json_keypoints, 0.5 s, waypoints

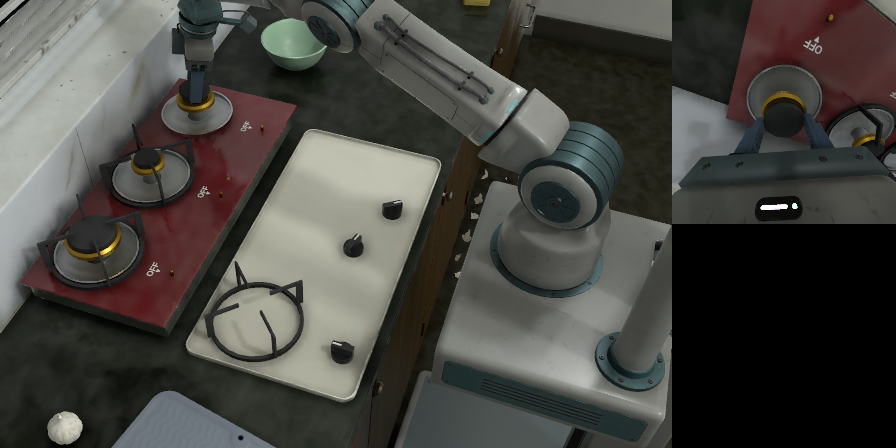R 749 -210 133, 15 9 -99, -52 86 0, 56. Camera 100 828 1067, 22 -64 -74, -94 -34 1
{"arm": {"points": [731.2, -220.8, 251.5, 768.7, -243.1, 133.3, 729.4, -177.7, 133.2]}}

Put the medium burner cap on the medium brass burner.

{"arm": {"points": [731.7, -220.7, 241.0, 766.7, -238.7, 122.9, 732.5, -181.9, 122.8]}}
